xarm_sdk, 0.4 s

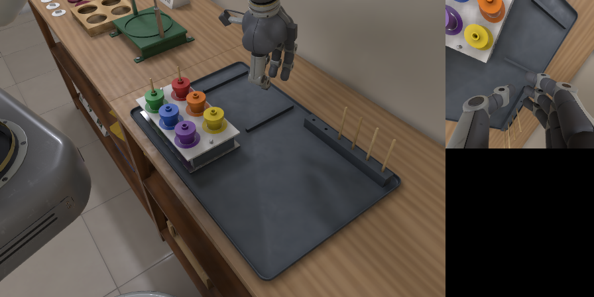R 643 -22 180, 18 3 -98, 97 16 18, 16, tips 0 -21 176, 30 18 178, 0 18 178, -30 18 178. Camera 50 -412 690, 50 47 -73, 63 -77 -6
arm.set_servo_cartesian([643.3, -21.6, 180.2, 169.6, 0.2, 99.4])
arm.set_gripper_position(87)
arm.move_thumb(0.0, -20.5, 176.2)
arm.move_index(30.3, 18.3, 178.0)
arm.move_middle(0.0, 18.3, 178.4)
arm.move_ring(-30.3, 18.1, 177.9)

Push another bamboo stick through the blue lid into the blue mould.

arm.set_servo_cartesian([669.7, -117.8, 179.1, 169.1, 0.2, 99.3])
arm.set_gripper_position(88)
arm.move_thumb(0.0, -20.4, 176.1)
arm.move_index(30.3, 17.7, 177.9)
arm.move_middle(0.0, 18.4, 178.4)
arm.move_ring(-30.3, 17.7, 177.8)
